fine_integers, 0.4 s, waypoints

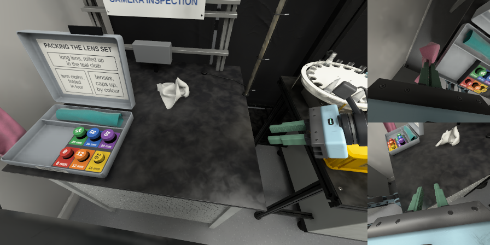R 464 -189 142, 24 75 -62, 95 -30 0, 28. L 423 660 165, 0 0 -100, 26 -96 0, 4. Base. Head 8 50. Camera 206 11 460, 64 9 -77, 14 -99 0
46401,-18905,14220,-19703,-14400,-9557,2827,42271,66031,16460,31098,4173,32,350,0,0,0,1398,8716

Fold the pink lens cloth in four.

46401,-18911,14193,-19704,-14399,-9558,2827,42296,65827,16261,31202,4050,30,0,3,17,3,1390,8716
